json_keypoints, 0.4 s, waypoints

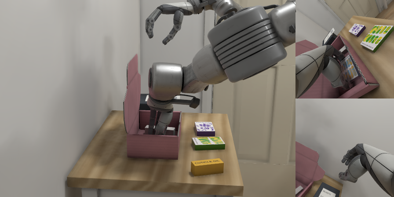R 527 -382 282, 43 18 -88, 90 -12 41, 33, tips 15 26 134, 25 75 135, 7 75 135, -11 76 131. L 551 -132 24, 21 -4 -98, 18 98 0, 81, tips 11 -4 134, 24 -102 137, 7 -101 135, -11 -99 131. Camera 644 935 449, -6 -96 -27, -100 6 0
{"right": {"points": [475.5, -403.6, 388.3, 503.3, -378.7, 271.2, 551.2, -385.2, 293.2], "thumb": [14.5, 25.9, 134.2], "index": [25.2, 75.1, 135.0], "middle": [6.6, 75.4, 135.4], "ring": [-11.5, 76.0, 131.0]}, "left": {"points": [526.1, -127.3, 141.1, 560.3, -82.4, 23.7, 541.7, -182.0, 23.9], "thumb": [11.0, -4.1, 134.0], "index": [24.3, -102.1, 137.2], "middle": [6.7, -101.0, 135.3], "ring": [-11.2, -99.0, 131.2]}}

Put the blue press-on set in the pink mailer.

{"right": {"points": [475.3, -403.2, 387.2, 503.0, -378.5, 270.0, 551.0, -385.0, 292.1], "thumb": [14.0, 25.7, 134.2], "middle": [6.6, 75.6, 135.4]}, "left": {"points": [526.0, -127.5, 140.9, 560.8, -79.6, 23.6, 541.2, -184.9, 23.7], "thumb": [10.6, -0.4, 133.9], "index": [24.3, -104.2, 137.2], "middle": [6.7, -104.7, 135.3], "ring": [-11.2, -102.9, 131.2]}}
